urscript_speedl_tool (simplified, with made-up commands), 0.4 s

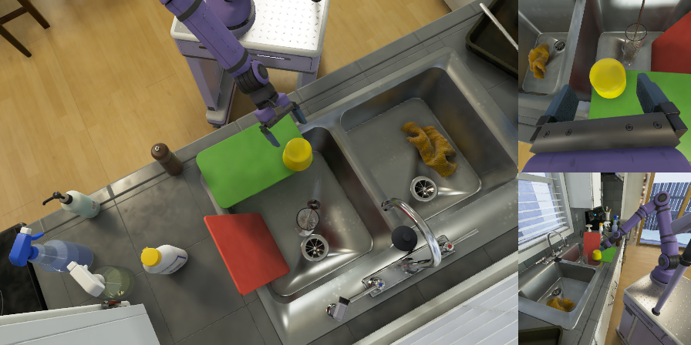R 28 1067 423, 53 60 -60, -75 0 -66, 94. Camera 1399, -5 96 27, 100 5 0

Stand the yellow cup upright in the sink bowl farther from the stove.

speedl(in_tool([-0.009, -0.002, 0.017, -0.02, 0.05, 0.00]), a=5)
rq_move(1)
